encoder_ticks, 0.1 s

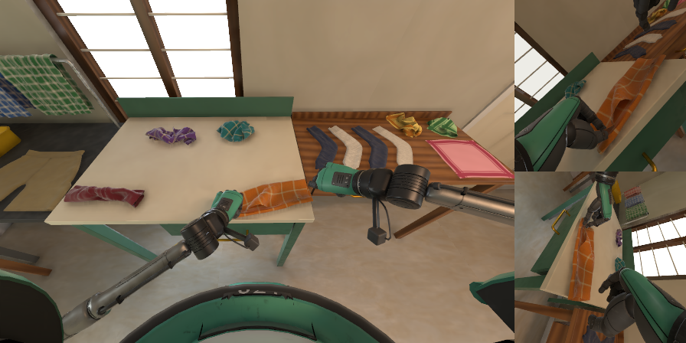R joints 40 85 -64 137 43 -33 -11, 388 -200 962, 48 -17 -86, 34 94 0, 28, tips 14 17 124, 15 76 125, 6 43 74, -10 40 66, -21 39 60. L joints -2 38 -45 131 -15 -60 49, 357 61 881, 26 -7 -96, -93 25 -27, 0, tips 15 -40 125, 17 -51 126, 6 -44 64, -9 -40 58, -21 -40 52. Torso joints 340. Base. Head 0 48. Camera 96 0 1392, 64 0 -77, 0 -100 0
2501,3010,1325,3609,2540,1668,1926,28,14,17,124,15,76,125,6,43,74,-10,40,66,-21,39,60,2022,2477,1534,3542,1878,1360,2604,0,15,-40,125,17,-51,126,6,-44,64,-9,-40,58,-21,-40,52,340,0,0,2048,2049,2595

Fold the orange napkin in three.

2501,3011,1325,3610,2540,1668,1926,28,15,17,124,15,76,125,6,43,74,-10,40,66,-22,39,60,1990,2502,1543,3548,1830,1420,2633,0,16,-55,120,18,-39,121,6,-45,63,-10,-41,57,-21,-40,52,340,0,0,2048,2048,2595
